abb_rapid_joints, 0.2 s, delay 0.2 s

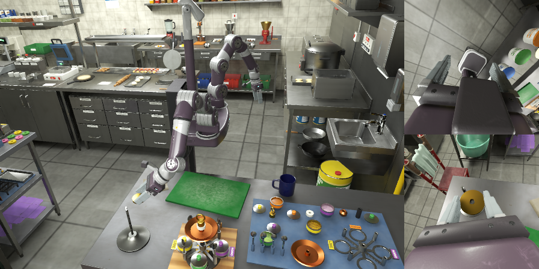R joints 96 40 12 91 -79 45 -50, -151 -675 225, -73 -22 -65, -30 96 0, 53. L joints 46 6 24 115 22 33 -45, 316 386 234, 19 -11 -98, 32 -93 16, 94. Torso joints 826. Base. Camera 334 -1521 1041, -19 85 -50, 98 20 -5
T_ROB_R: MoveAbsJ [96.3,40.3,12.4,91.2,-78.7,45.5,-49.7], vmax, fine, tool0;
T_ROB_R: g_MoveTo 53.1;
T_ROB_L: MoveAbsJ [45.9,6.4,24.3,115.0,22.2,33.3,-44.6], vmax, fine, tool0;
T_ROB_L: g_MoveTo 94.0;
Set_torso [826.2];
Set_base [0.0,0.0,0.0];

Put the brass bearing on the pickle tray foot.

T_ROB_R: MoveAbsJ [97.1,40.6,12.4,90.6,-79.4,45.4,-49.5], vmax, fine, tool0;
T_ROB_R: g_MoveTo 43.2;
T_ROB_L: MoveAbsJ [45.9,6.4,24.3,115.0,22.2,33.1,-44.6], vmax, fine, tool0;
Set_base [0.0,-0.1,0.0];
